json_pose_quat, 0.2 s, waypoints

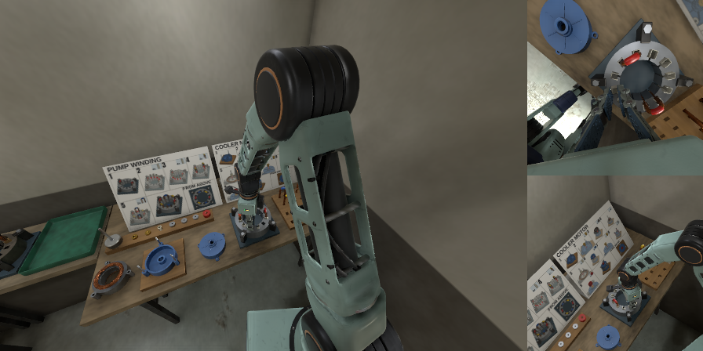R 406 161 69, -2 1 -100, 98 -19 -2, 13. Base. Camera 3 131 696, 74 -4 -67, -5 -100 0
{"arm": {"position": [0.406, 0.161, 0.069], "rotation": [0.009, -0.770, -0.638, 0.004], "gripper": 0.013}, "base": [0.000, 0.000, 0.000]}

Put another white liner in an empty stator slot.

{"arm": {"position": [0.406, 0.161, 0.066], "gripper": 0.007}}
